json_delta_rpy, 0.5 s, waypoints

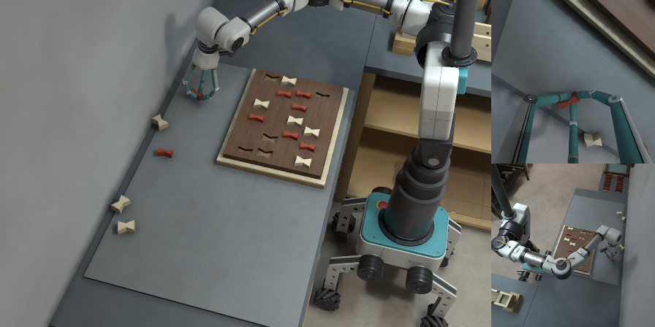R 749 20 844, 16 0 -99, -11 99 -2, 12, tips 0 -10 199, 12 7 199, -11 7 199. Base. Camera 257 1370 2259, 15 -61 -78, -96 -27 2

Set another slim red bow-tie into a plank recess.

{"arm": {"position": {"x": -49.6, "y": 42.0, "z": 50.9}, "rotation": {"roll": 0.1, "pitch": 0.5, "yaw": 5.4}, "grip": 0.00, "thumb": {"thumb_x": 0.0, "thumb_y": 10.1, "thumb_z": -3.7}, "index": {"index_x": -13.1, "index_y": -7.8, "index_z": -5.1}, "middle": {"middle_x": 12.8, "middle_y": -8.6, "middle_z": -5.8}}, "base": {"forward": 0.2, "left": 0.1, "turn_left": 0.0}}
